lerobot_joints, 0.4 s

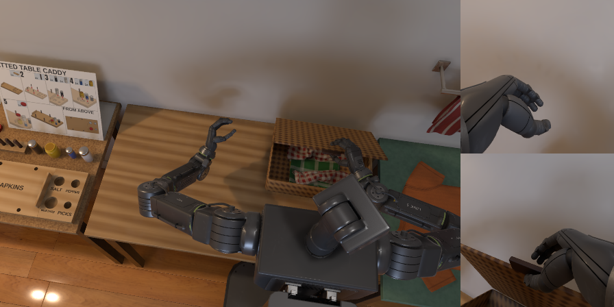R joints 38 65 -72 140 -38 -41 118, 441 -85 301, 54 62 -57, 70 5 71, 25, tips 12 20 104, 18 58 106, 4 58 106, -10 59 102, -23 60 92. L joints 32 58 -76 81 66 65 76, 525 269 222, 44 -87 24, -77 -50 -39, 23, tips 13 -21 105, 18 -57 105, 3 -57 106, -11 -57 102, -23 -59 92. Torso joints 801. Base. Camera -187 175 1420, 45 6 -89, 15 -99 1
{"right_j1.pos": 38.1, "right_j2.pos": 65.1, "right_j3.pos": -72.3, "right_j4.pos": 139.8, "right_j5.pos": -38.2, "right_j6.pos": -41.1, "right_j7.pos": 117.9, "right_grip.pos": 31, "right_thumb_x.pos": 12.0, "right_thumb_y.pos": 20.3, "right_thumb_z.pos": 104.2, "right_index_x.pos": 17.6, "right_index_y.pos": 58.2, "right_index_z.pos": 105.7, "right_middle_x.pos": 3.7, "right_middle_y.pos": 58.1, "right_middle_z.pos": 105.7, "right_ring_x.pos": -10.1, "right_ring_y.pos": 58.9, "right_ring_z.pos": 102.2, "right_little_x.pos": -23.0, "right_little_y.pos": 60.4, "right_little_z.pos": 91.7, "left_j1.pos": 32.0, "left_j2.pos": 58.0, "left_j3.pos": -76.0, "left_j4.pos": 81.1, "left_j5.pos": 66.0, "left_j6.pos": 64.7, "left_j7.pos": 76.2, "left_grip.pos": 29, "left_thumb_x.pos": 12.8, "left_thumb_y.pos": -21.4, "left_thumb_z.pos": 104.6, "left_index_x.pos": 17.5, "left_index_y.pos": -57.0, "left_index_z.pos": 105.0, "left_middle_x.pos": 3.3, "left_middle_y.pos": -57.1, "left_middle_z.pos": 105.5, "left_ring_x.pos": -10.5, "left_ring_y.pos": -57.5, "left_ring_z.pos": 102.2, "left_little_x.pos": -23.3, "left_little_y.pos": -59.3, "left_little_z.pos": 91.8, "t1.pos": 801.3, "forward.pos": 0.0, "left.pos": 0.0, "turn_left.pos": 0.0}

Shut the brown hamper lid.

{"right_j1.pos": 30.2, "right_j2.pos": 65.8, "right_j3.pos": -73.3, "right_j4.pos": 138.5, "right_j5.pos": -54.2, "right_j6.pos": -39.5, "right_j7.pos": 122.2, "right_grip.pos": 29, "right_thumb_x.pos": 12.1, "right_thumb_y.pos": 22.1, "right_thumb_z.pos": 104.1, "right_index_x.pos": 17.6, "right_index_y.pos": 58.3, "right_index_z.pos": 105.7, "right_middle_x.pos": 3.7, "right_middle_y.pos": 57.6, "right_middle_z.pos": 105.3, "right_ring_x.pos": -10.1, "right_ring_y.pos": 59.7, "right_ring_z.pos": 102.3, "right_little_x.pos": -23.1, "right_little_y.pos": 61.1, "right_little_z.pos": 91.7, "left_j1.pos": 30.5, "left_j2.pos": 60.3, "left_j3.pos": -77.4, "left_j4.pos": 81.5, "left_j5.pos": 67.2, "left_j6.pos": 71.4, "left_j7.pos": 75.0, "left_grip.pos": 28, "left_thumb_x.pos": 12.6, "left_thumb_y.pos": -21.3, "left_thumb_z.pos": 104.9, "left_index_x.pos": 17.5, "left_index_y.pos": -57.1, "left_index_z.pos": 105.0, "left_middle_x.pos": 3.2, "left_middle_y.pos": -57.0, "left_middle_z.pos": 105.5, "left_ring_x.pos": -10.6, "left_ring_y.pos": -57.7, "left_ring_z.pos": 102.3, "left_little_x.pos": -23.3, "left_little_y.pos": -59.5, "left_little_z.pos": 91.8, "t1.pos": 801.0, "forward.pos": 0.0, "left.pos": 0.0, "turn_left.pos": 0.0}
